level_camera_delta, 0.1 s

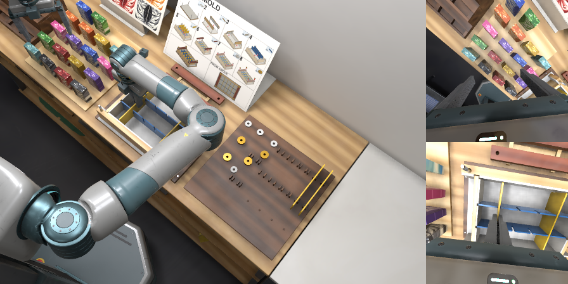R -260 1295 732, 0 100 0, 77 0 -64, 3. L -558 1156 924, 0 100 -1, 98 0 21, 128. Camera 1379, 0 91 41, 100 0 0

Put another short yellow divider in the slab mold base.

R501508500500500500497 L500500500500500500500
